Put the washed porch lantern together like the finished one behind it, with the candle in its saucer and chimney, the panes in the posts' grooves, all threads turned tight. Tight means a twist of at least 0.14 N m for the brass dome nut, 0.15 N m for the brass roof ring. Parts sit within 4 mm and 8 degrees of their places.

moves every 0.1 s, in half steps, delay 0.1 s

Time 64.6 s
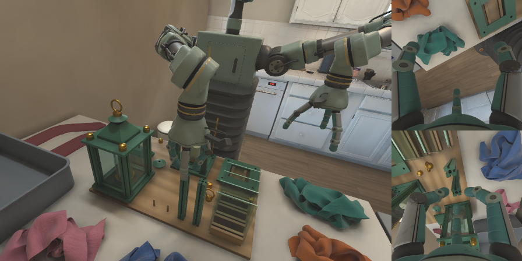C530 R501581340500600500409500459035t500475647i522513646m478513647e484517409 L600567379500600500406500535142t500582647i571459647m429459647e657487415

R499542507
R499548507
R499546507
R499538507
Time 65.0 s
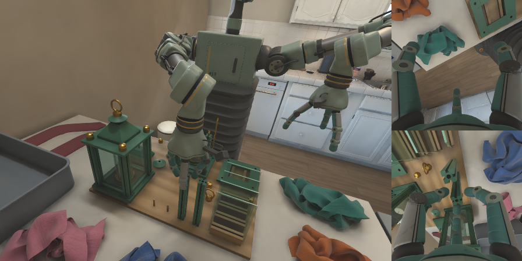C530 R501589341501600501409501459035t500475647i522513646m478513647e484522409 L600567379500600500407500535142t500582647i571459647m429459647e657487415

R497528506
R499514507
hold
hold
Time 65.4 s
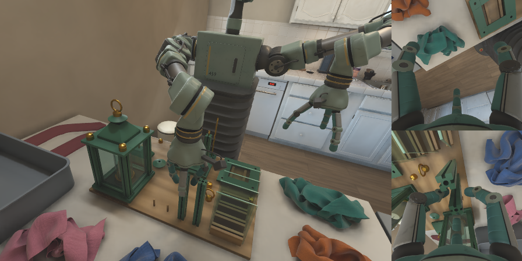C530 R501594340501600501409501459035t500475647i522513646m478513647e484526409 L600567379500600500406500535142t500582647i571459647m429459647e657487415

Rt500505500i497498500m504497500
Rt500506500i496498500m505497500
Rt500506500i496498500m505497500
Rt500506500i496497500m505497500
Rt500506500i496497500m505497500
